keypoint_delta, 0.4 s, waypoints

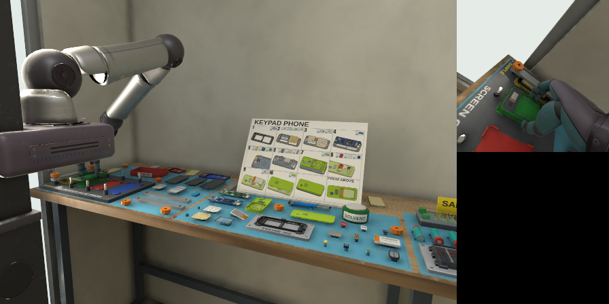R -532 280 1100, 0 100 0, -90 0 43, 53, tips 16 12 124, 24 80 126, 6 80 125, -11 42 57, -22 42 52. Base. Camera 1130, 0 17 99, 100 -2 0

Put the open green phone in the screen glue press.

R501502499486499507512499495t501509499i500496499m500496499r500500500l501499501 B500500500
